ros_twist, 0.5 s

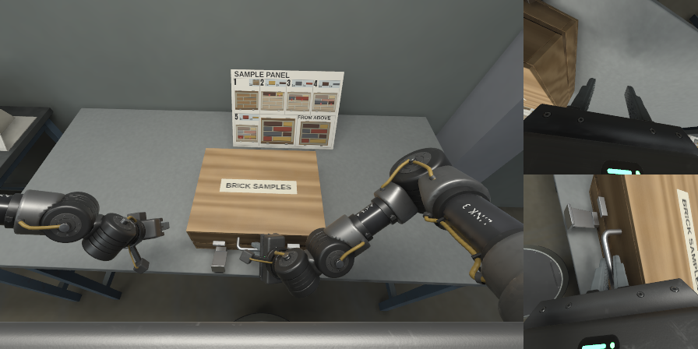R 357 16 97, 49 43 -76, 85 -3 53, 10. L 414 310 112, 48 -2 -88, -13 99 -9, 53. Base. Head 0 54. Camera 123 1 782, 58 0 -81, 0 -100 0

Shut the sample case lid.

right_twist: {linear: {x: -0.001, y: 0.000, z: -0.010}, angular: {x: -0.01, y: -0.02, z: -0.01}}
right_gripper: {position: 0.008}
left_twist: {linear: {x: 0.000, y: 0.000, z: 0.000}, angular: {x: 0.00, y: 0.00, z: 0.00}}
left_gripper: {position: 0.053}
cmd_vel: {linear: {x: 0.000, y: 0.000}, angular: {z: 0.000}}
head: {pan: 0.00, tilt: 0.00}
